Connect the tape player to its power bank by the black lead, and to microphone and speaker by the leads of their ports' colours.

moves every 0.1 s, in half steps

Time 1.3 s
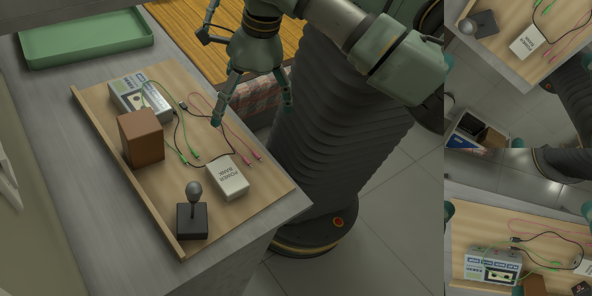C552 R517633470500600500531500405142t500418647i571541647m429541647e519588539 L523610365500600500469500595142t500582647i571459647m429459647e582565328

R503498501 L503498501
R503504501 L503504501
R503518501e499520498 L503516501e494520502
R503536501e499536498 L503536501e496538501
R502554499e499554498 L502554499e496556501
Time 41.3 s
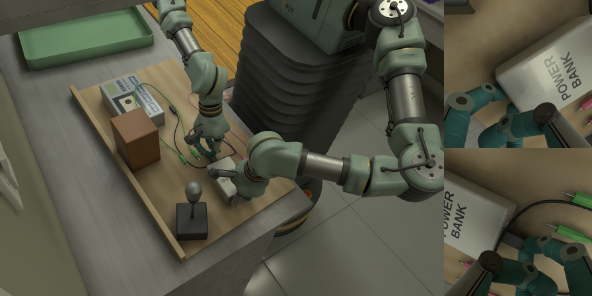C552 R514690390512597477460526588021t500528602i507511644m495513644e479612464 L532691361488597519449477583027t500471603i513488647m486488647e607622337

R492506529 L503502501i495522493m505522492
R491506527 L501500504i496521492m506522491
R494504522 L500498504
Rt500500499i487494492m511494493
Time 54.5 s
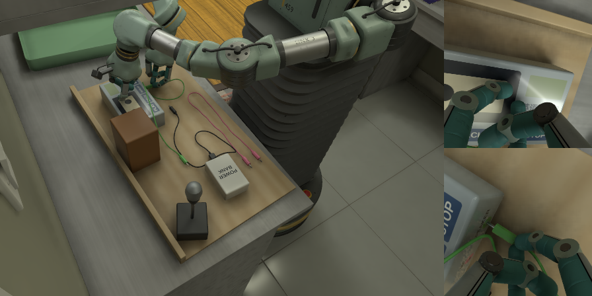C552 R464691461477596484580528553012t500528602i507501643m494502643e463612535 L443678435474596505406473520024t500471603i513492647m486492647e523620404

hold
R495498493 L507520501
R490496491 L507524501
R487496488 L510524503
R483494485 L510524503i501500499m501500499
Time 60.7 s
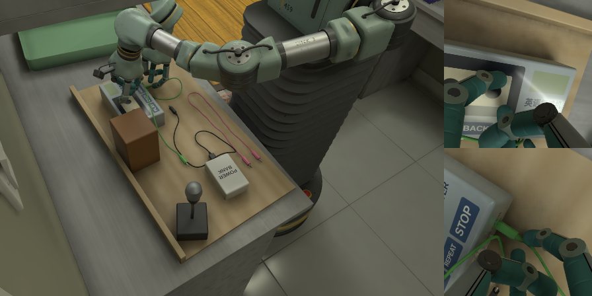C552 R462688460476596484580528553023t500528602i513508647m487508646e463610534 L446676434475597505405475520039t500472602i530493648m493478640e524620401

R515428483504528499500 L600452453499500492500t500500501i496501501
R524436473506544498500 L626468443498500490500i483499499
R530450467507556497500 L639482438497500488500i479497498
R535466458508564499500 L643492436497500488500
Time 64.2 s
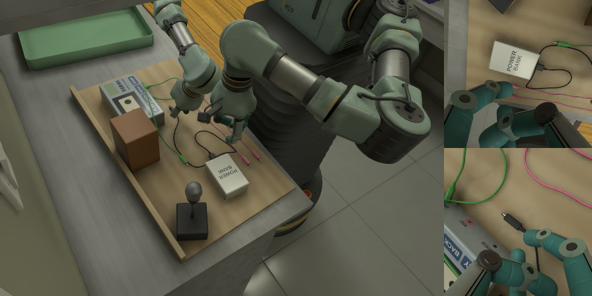C552 R487685429472588538553547429023t500528602i513508647m487508646e476611468 L519645373499600500402499520028t500472603i513493647m493478640e580595340

R484542526
R490540517500498500500
R497530508
R500522504
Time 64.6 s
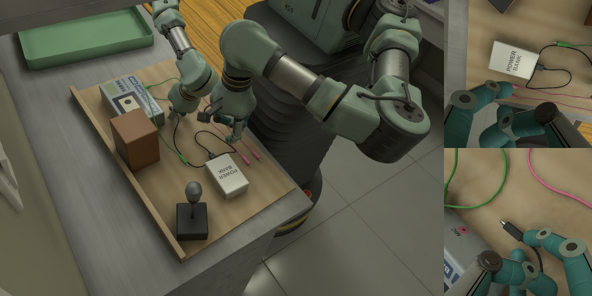C552 R484691432472588537554547430024t500528602i513508647m487508646e475615471 L519645374499600500402499520028t500472603i513493647m493478640e580595340

hold
hold
hold
hold
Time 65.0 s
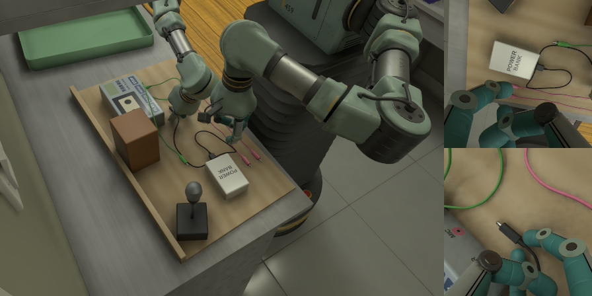C552 R485693432471588537554547430023t500528602i513508647m487508646e475616471 L519645373499600500402499520028t500472603i513493647m493478640e580595340

hold
hold
hold
Rm518490489
Ri481489488
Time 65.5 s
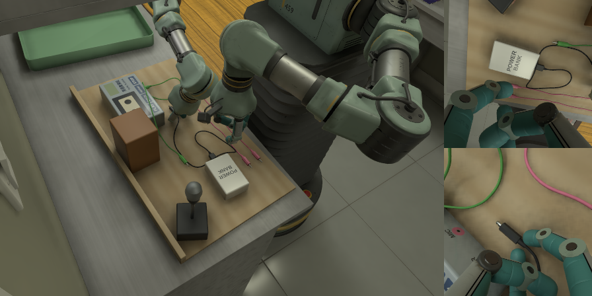C552 R485693432472588537554547430023t500528602i513508647m487508646e475616471 L519645373499600500402499520028t500472603i513493647m493478640e580595340

hold
Rm508495494
Rm507499496
hold
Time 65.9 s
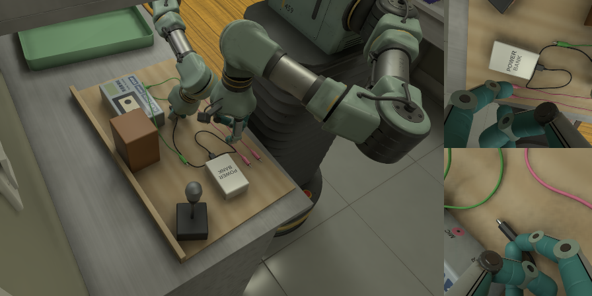C552 R484693432472588537554547430011t500528602i506501643m497495638e475616471 L519645373499600500402499520028t500472603i513493647m493478640e580595340

Rm507502497
hold
Rt500500499
R501498502
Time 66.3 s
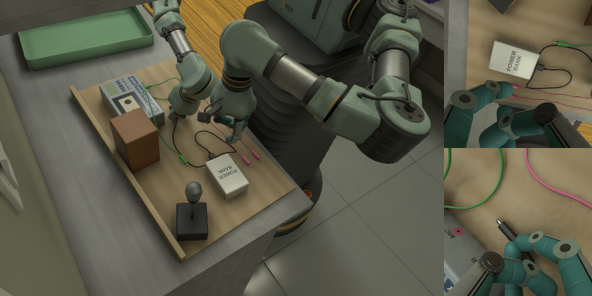C552 R484693432471588537554547430010t500528602i506502642m497495638e475616471 L519645373499600500402499520028t500472603i513493647m493478640e580595340

hold
hold
Ri506505504m489513509
Rt500500501i507506504
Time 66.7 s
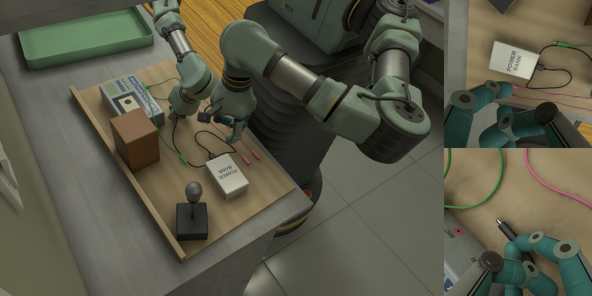C552 R484693432471588537554547430011t500528601i506503643m497496639e475616471 L519645373499600500402499520028t500472603i513493647m493478640e580595340

Ri507505504
Rm488513507
Ri502501501m494506503
Ri502501500m497503501
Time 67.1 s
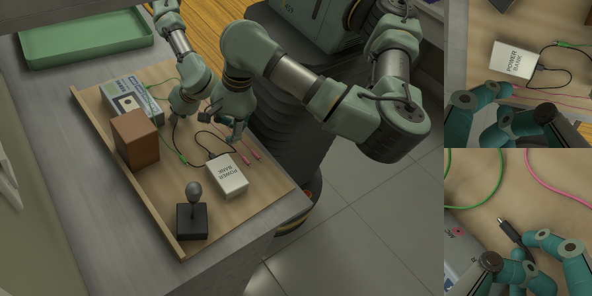C552 R484693432472588537554547430022t500528602i512507647m487508647e475616471 L519645373499600500402499520028t500472603i513493647m493478640e580595340

Rt500500499m496503501
Rm495503501
Rm495503502
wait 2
R501486502t500500501m496502503
R502474499
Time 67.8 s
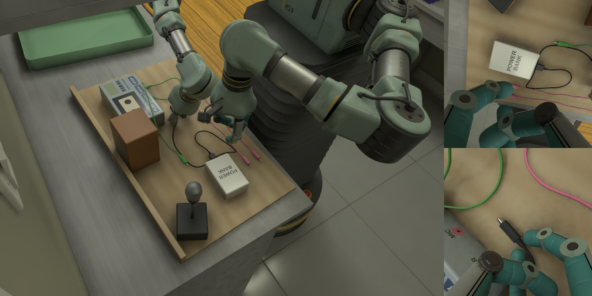C552 R485693432471588537554547430024t500528602i514508646m485508647e475616471 L519645373499600500402499520028t500472603i513493647m493478640e580595340

R509454490m498501503
R519444482m502499499
R519452482m504498498
hold
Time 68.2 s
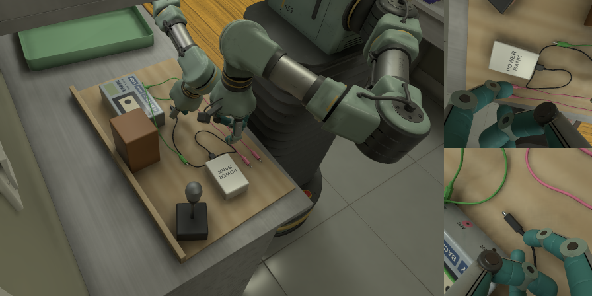C552 R486687430471588537554547430026t500528602i514508646m484509649e475611469 L519645373499600500402499520028t500472603i513493647m493478640e580595340

R506486498
hold
R501496502
hold
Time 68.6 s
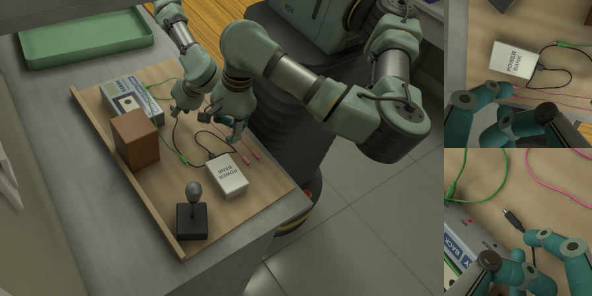C552 R487684429471588537554547430024t500528602i514508646m486508647e476610468 L519645373499600500402499520028t500472603i513493647m493478640e580595340

R501498502
R495506509498508501500
R489516515498516501500
R485526521498524501500
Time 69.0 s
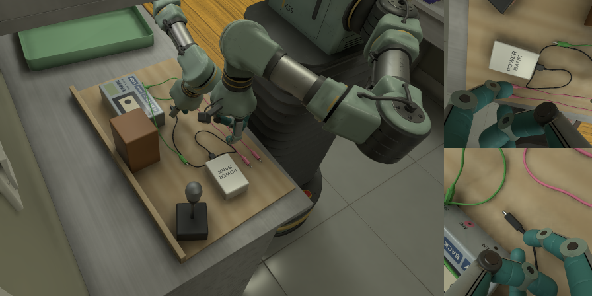C552 R486685430472588538551547428024t500528602i514508646m486508647e475611469 L519645373499600500402499520028t500472603i513493647m493478640e580595340

R483530522500526500500
R488530518500520500500
R494530511
R498526505
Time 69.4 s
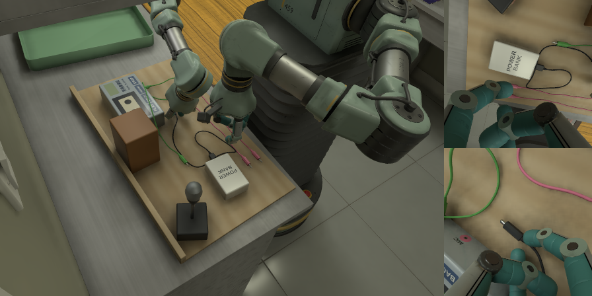C552 R484691432477588541543547423024t500528602i514508646m486508647e475615471 L519645373499600500402499520028t500472603i513493647m493478640e580595340

R499520503
R501512502
hold
Rm500500499
